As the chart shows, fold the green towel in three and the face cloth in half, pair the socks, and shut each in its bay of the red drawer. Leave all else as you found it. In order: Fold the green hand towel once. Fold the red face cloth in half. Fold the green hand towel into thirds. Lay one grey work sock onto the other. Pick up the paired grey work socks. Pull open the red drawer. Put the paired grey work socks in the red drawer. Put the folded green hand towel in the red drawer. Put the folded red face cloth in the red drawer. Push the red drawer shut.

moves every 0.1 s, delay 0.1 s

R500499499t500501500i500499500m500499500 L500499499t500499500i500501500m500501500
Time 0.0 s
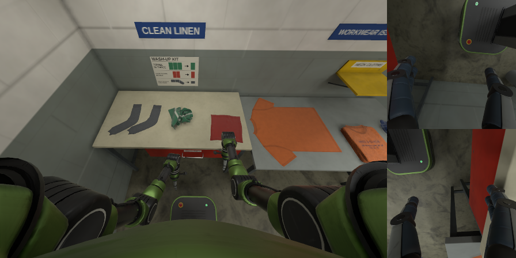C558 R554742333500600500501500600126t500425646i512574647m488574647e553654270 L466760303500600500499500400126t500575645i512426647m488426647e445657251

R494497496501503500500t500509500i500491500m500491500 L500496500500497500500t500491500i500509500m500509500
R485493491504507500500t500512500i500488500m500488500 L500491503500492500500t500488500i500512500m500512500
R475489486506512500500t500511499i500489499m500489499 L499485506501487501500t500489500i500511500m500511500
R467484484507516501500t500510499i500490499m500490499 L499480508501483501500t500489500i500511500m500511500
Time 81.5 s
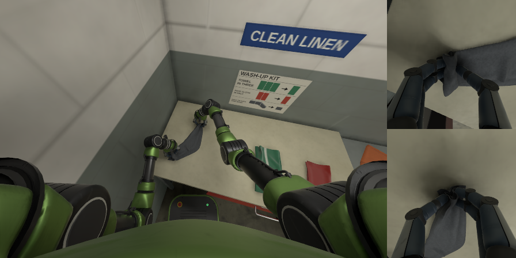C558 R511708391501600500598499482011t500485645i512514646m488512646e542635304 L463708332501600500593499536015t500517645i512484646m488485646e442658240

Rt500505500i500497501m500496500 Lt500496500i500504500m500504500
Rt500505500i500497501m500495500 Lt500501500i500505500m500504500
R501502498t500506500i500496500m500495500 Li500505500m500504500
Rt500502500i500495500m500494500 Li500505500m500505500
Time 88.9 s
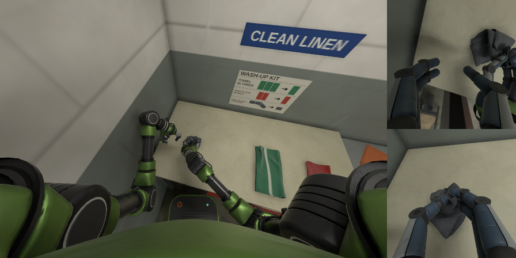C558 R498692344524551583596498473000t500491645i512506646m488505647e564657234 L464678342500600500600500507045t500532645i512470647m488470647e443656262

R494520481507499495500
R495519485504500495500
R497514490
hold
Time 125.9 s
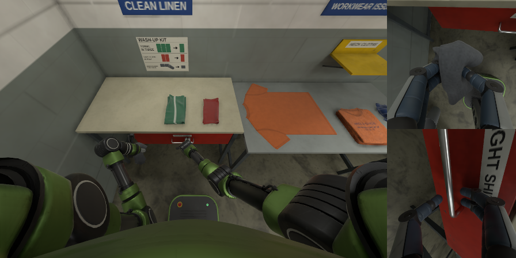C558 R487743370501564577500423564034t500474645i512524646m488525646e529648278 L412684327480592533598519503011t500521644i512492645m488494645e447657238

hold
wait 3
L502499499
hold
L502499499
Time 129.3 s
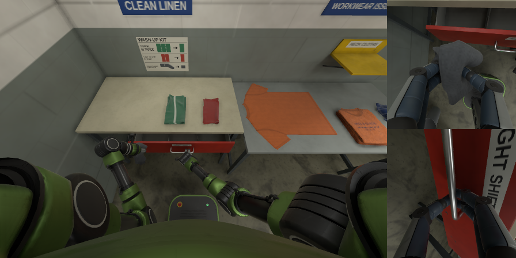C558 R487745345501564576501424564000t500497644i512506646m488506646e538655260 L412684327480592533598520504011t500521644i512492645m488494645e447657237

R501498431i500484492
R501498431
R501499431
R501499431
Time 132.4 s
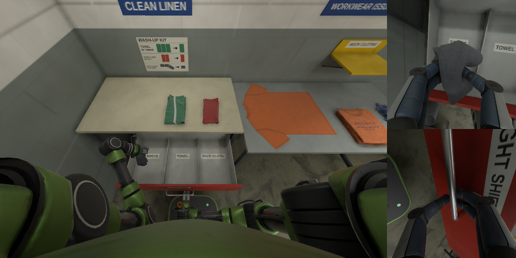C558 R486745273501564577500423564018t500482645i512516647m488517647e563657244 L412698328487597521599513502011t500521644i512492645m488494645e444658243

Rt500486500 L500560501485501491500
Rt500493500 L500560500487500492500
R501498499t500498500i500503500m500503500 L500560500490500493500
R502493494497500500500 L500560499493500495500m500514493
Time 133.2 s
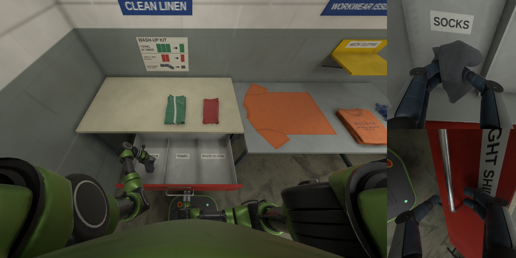C558 R489738269500573568503432573044t500469645i512530647m488530647e570656244 L412743328501600500600499500011t500521644i512492645m488494645e435657258

R524457497486510508500 L501542499
R529454502487512509500 L501531499
R530454505487514509500 L501522499
R528459509489515509500 L501511499
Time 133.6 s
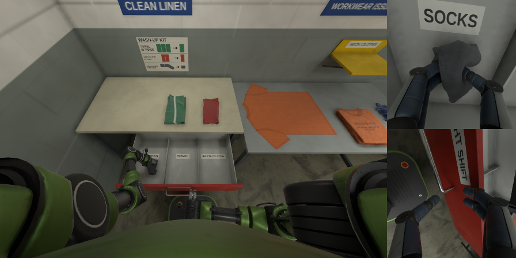C558 R498723269500584554521447582044t500469645i512530647m488530647e585652238 L412756328501600500600499500011t500521644i512492645m488494645e432655264

R526465513490516509500
R524472517492517509500
R522476520492518509500 L500500499
R521479522493518508500
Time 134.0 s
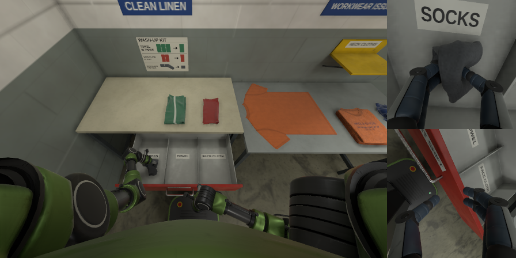C558 R506713273500590544540459582044t500469645i512530647m488530647e590649228 L412757328501600501600499500011t500521644i512492645m488494645e431655265

R520480522493518508500
R518482519494516506500
R514485515495514505500
R509491509497509503500
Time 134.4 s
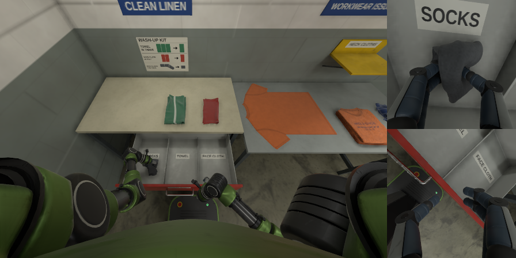C558 R513705282500594535562472573044t500469645i512530647m488530647e583647212 L412757328501600501600499500011t500521644i512492645m488494645e431655265

R504496504
hold
hold
hold
Lt500483494i500512495m500510495
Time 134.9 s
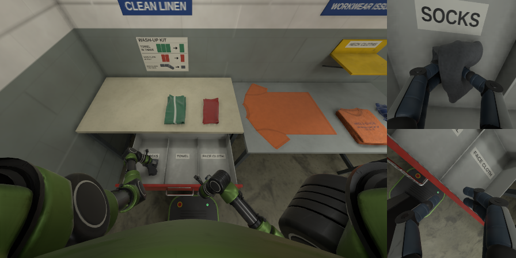C558 R514704283500594534565474571044t500469645i512530647m488530647e581647210 L412757328501600501600499500011t500521644i512492645m488494645e431655265

Lt500496499i500496500m500494500
Lt500511502i500479502m500476502
Lt500517502i500475501m500471501
Lt500518501i500474500m500474500
L500499500500500501500t500511500i500485499m500487499
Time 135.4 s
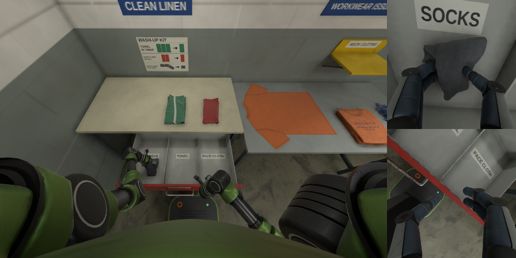C558 R514704283500594534565474571044t500469645i512530647m488530647e582647211 L412757328501600501600499500045t500533646i512472647m488470647e431655265

Lt500503500i500494500m500496500
Lt500499500i500501500
Lt500497500i500503500m500502500
Lt500493499i500506499m500506499
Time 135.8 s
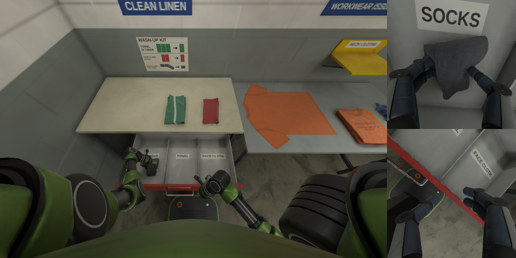C558 R514704283500594534565474571044t500469645i512530647m488530647e582647211 L412757328500600500600500500060t500539645i512462647m488462647e431655265

L500500499t500490498i500508499m500508499
Lt500493499
Lm500504500
Li500502500
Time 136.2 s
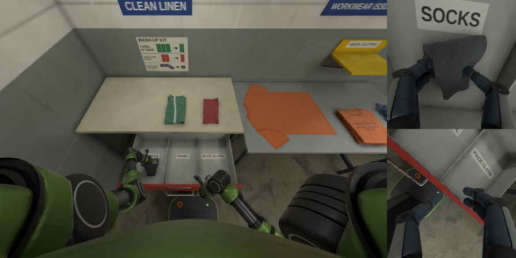C558 R514704283500594534565474571044t500469645i512530647m488530647e582647211 L412757328500600500600500500044t500531644i512469646m488469646e431655265

Lt500499501
Lt500500501
hold
L500500500i500500501
Lm500500501
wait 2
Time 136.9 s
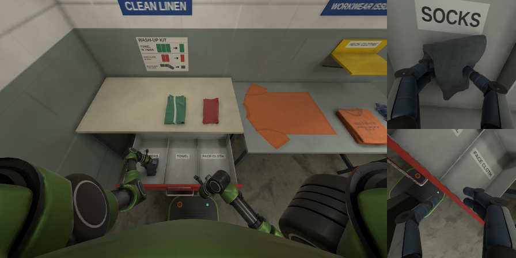C558 R514704283500594534565474571044t500469645i512530647m488530647e582647211 L412757328500600500600500500043t500530645i512471647m488471646e431655265

L500499499t500501500
Lt500505500i500496500m500496500
Lt500508500i500492500m500492500
Lt500508500i500491500m500491500
hold
Lt500503500
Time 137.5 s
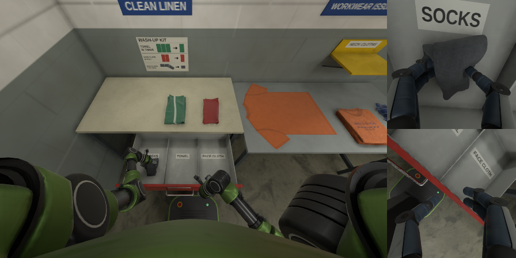C558 R514704283500594534565474571044t500469645i512530647m488530647e582647211 L412757328500600500600500500056t500537645i512464647m488465647e431655265

hold
hold
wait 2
R502497507499504502500t500499500i500501500m500501500 L500492500
R505495516497509503500 L500484500
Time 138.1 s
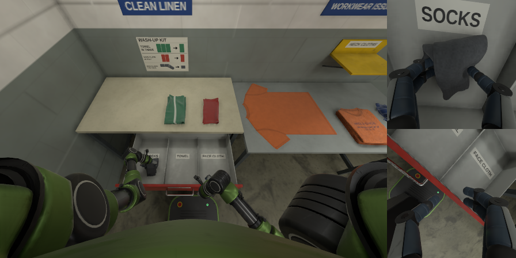C558 R514704283500594534565474571044t500469645i512530647m488530647e582647211 L412757328500600500600500500061t500540645i512461647m488462647e431655265

R507492525496515505500 L500475499
R509490530495518505500 L500470499
R509489533495520506500 L500467499
R509489534494521506500 L500466499
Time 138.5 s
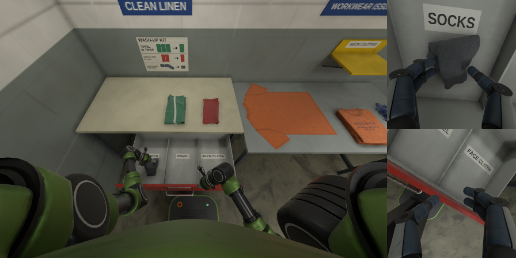C558 R517701292500596529579482559046t500468645i512531647m488531647e573649210 L412748328500600501600500500061t500540645i512461647m488462647e434656261

R510489534494521505500 L501464501500498500500
R510489534494521505500 L501462503500495500500
R510489534495521504500 L502458506500489499500
R509489534495521504500 L503454508499485499500
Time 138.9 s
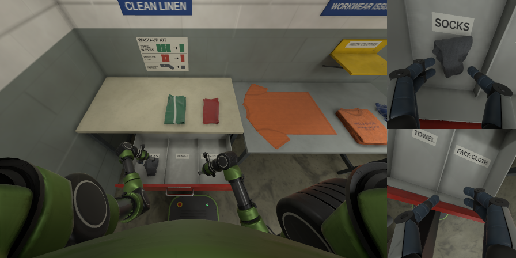C558 R521697306500598520594493534046t500468645i512531647m488531647e560654218 L412733329500600501600500506061t500540645i512461647m488462647e437657255

R509489534495522503500 L504451511499482500500
R509489534495522503500 L505451512499480500500
R509489535495521503500 L506452513500479500500
R509489536495521503500 L508454516500479500500
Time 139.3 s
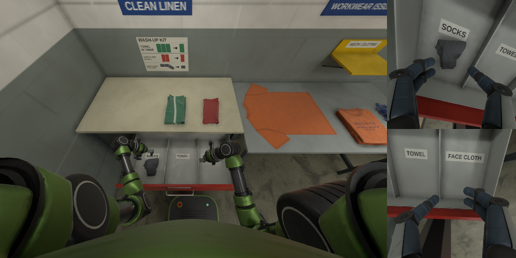C558 R523694317500599514599498511046t500468645i512531647m488531647e557656227 L414718333500600500596500526061t500540645i512461647m488462647e438657253

R509489539495522503500 L513458522500480500500
R508490543496522502500 L517464527500481500500
R507492547497522501500 L521469532500481500500
R506493551498522501500 L523472534501481499500
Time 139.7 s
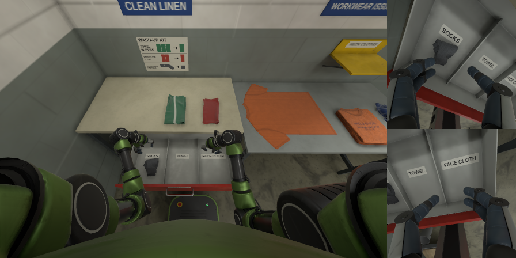C558 R526690332500600508599501484046t500468645i512531647m488531647e554658240 L418703341500600499587501550061t500540645i512461647m488462647e439657254

R506493552498522501500 L525472536501481499500
R505493553498522501500 L525473536501481500500
R505492553499522501500 L526473536500482500500
R505492553499522501500 L526475536501482500500
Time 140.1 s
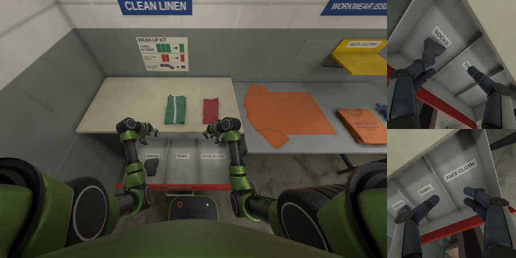C558 R528688351500600504590501457046t500468645i512531647m488531647e552657256 L427693354500600499572500569061t500540645i512461647m488462647e438656260

R506493553499522501500 L525478536501484500500
R506493553498522501500 L523484535501485500500
R505494552499522500500 L522490535500487500500
R504494551499523500500 L521495535500489500500
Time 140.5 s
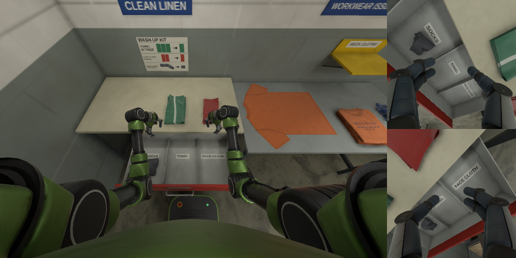C558 R530686370500600501575501434046t500468645i512531647m488531647e551653273 L436686367500600499557500582061t500540645i512461647m488462647e438654269

R503496549500523500500 L521497535501491500500
R502498547500522500500 L521498534501491500500
R501500545501522499500 L520499534501491500500
R500501543501521499500 L520499535501491500500
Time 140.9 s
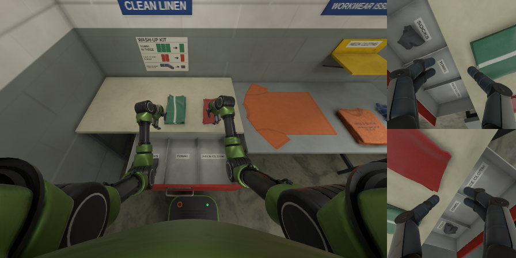C558 R532685390500600499550499413046t500468645i512531647m488531647e549645291 L444686382500600499545501589061t500540645i512461647m488462647e441650282

R500501538501519500500 L520499535501491500500
R500501531501516500500 L521498535501490500500
R500500518501510500500 L521498535501491500500
L520498533501491499500
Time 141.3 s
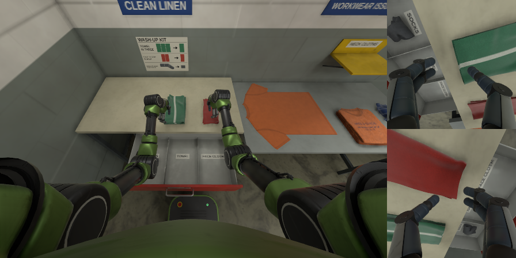C558 R532686402500600499532499405046t500468645i512531647m488531647e547639299 L451686393500600499535501594061t500540645i512461647m488462647e443646290

R500499500 L517498529501492499500
L514499523501494499500
L509499514
L504499506501498500500
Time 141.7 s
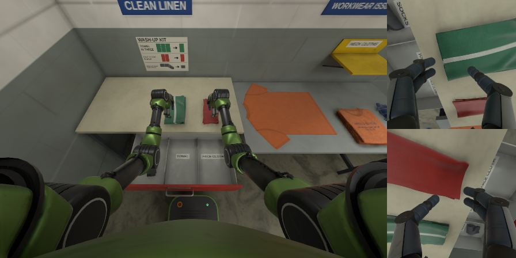C558 R532686403500600500530500405046t500468645i512531647m488531647e547638300 L457686404501600500527500596061t500540645i512461647m488462647e446639300

hold
hold
hold
R500499499
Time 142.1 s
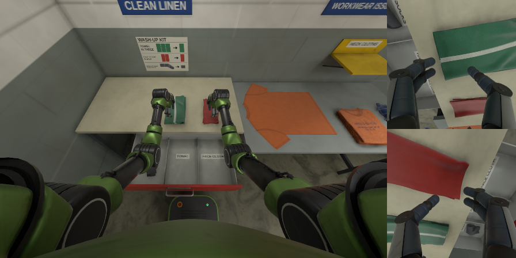C558 R532686403500600500530500405046t500468645i512531647m488531647e547638300 L458686405501600500525499597061t500540645i512461647m488462647e447638301

hold
R501505501500501500500 L502505501501500499500
R503517503500502500500 L505517505501499498500
R504528505500503500500 L507528508501499497500
R505536506 L508536509501498496500
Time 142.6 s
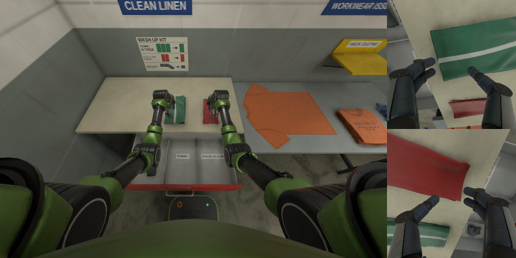C558 R532689404500600500529500404046t500468645i512531647m488531647e547638301 L459689406503600501525498597061t500540645i512461647m488462647e447638302

R504536505501502500500 L507537508
R503533503 L505534504500499499500
R501527501501501499500 L503526502500499501500
R501521499 L501521499
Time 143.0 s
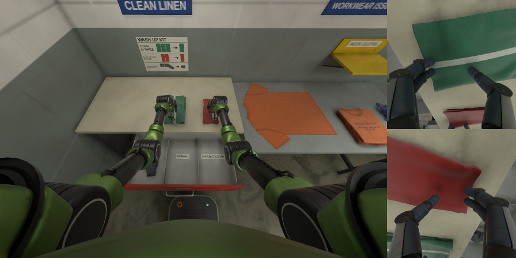C558 R533704406500600500527500404046t500468645i512531647m488531647e547635303 L461704409505600501523498597061t500540645i512461647m488462647e447635305

R500514498 L500514498500499501500
R500507498
L500503498
hold
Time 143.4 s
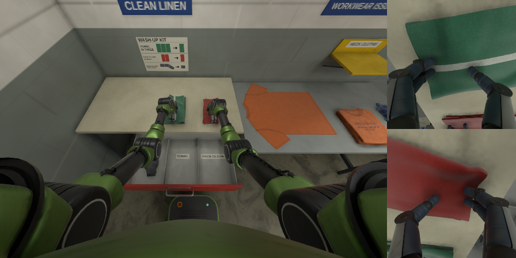C558 R533707406501600500526500404046t500468645i512531646m488531646e547635304 L461706410504600501522498597061t500540645i512461646m488462647e448634307

Lm500499500
hold
Rt500505500i500495500m500495500 Lt500495500i500505500m500505500
R500501499
R500502499 Lt500495500
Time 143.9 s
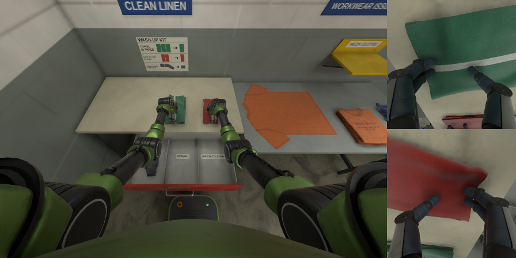C558 R533707406501600500526500404042t500470645i512529646m488529646e547635304 L461707410504600500522499597059t500538645i512462646m488462646e448633308

Rt500504500i500495500m500495500 Lt500495500i500505500m500505500
Rt500504500 Lt500495500m500505500
R500502499t500504500i500496500m500496500 L500504498t500495500i500505500m500505500
Rt500504500i500496500m500496500 Lt500495500m500505500
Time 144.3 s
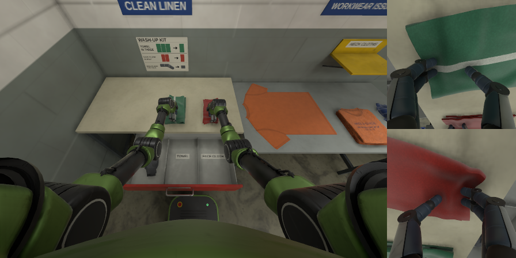C558 R533707407501600500526500404033t500474645i512524646m488524646e547635305 L461707410504600501522499597050t500533645i512466646m488466646e448633308

Rt500504500i500496500m500496500 L499503498t500495500i500504500m500505500
Rt500504500i500496500m500496500 Lt500495500i500504500m500505500
R500503498t500505500i500496500m500496500 Lt500495500i500504501m500505500
Ri500496500m500496500 Lt500495500i500504501m500505500
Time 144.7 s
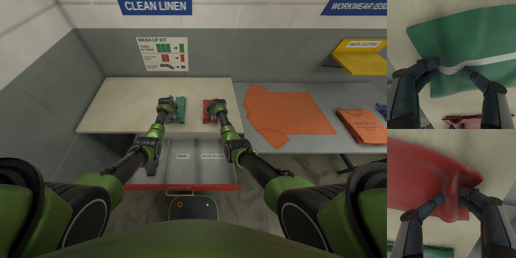C558 R533707407501600500526500404025t500478645i512520646m488520646e547634305 L461707410504600501522498597043t500529645i512469646m488470646e448633308

Rt500505500i500496500m500496500 Lt500495500i500504500m500505500
Rt500505500i500496500 Lt500495500i500505500m500505500
Rt500505500i500496500m500497500 Lt500495500i500505500m500505500
Rt500505500i500496501m500496501 Lt500495500m500505500
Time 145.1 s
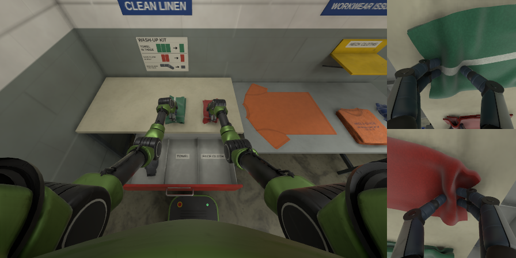C558 R533708407501600501526500404017t500482645i512516646m488517646e547635305 L461707410504600501522498597035t500525646i512472646m488474646e448633308

Rt500505500i500496501 Lt500494499i500504500m500505500
Rt500505500i500495500m500496500 Lt500494499i500504500m500505500
Rt500505500i500494500m500494500 L500504498t500494500i500504501m500505500
R500503499t500503500i500494500 Li500504501m500505500
